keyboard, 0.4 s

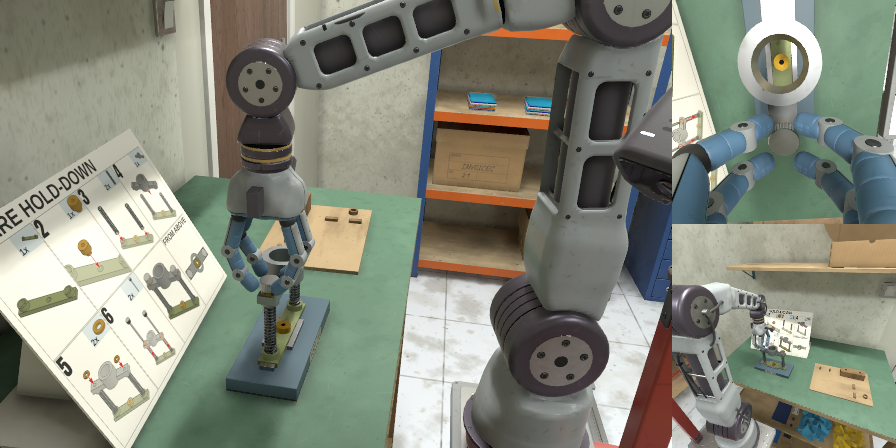R -72 377 655, 1 100 1, 98 -1 -22, 16, tips 18 -16 146, 18 16 146, -18 16 147, -18 -16 147. Base. Camera 533, 1 42 91, 100 -3 0

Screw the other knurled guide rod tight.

> x8 thumb 0 4 0 index 0 -4 0 middle 0 -5 0 ring 0 5 0
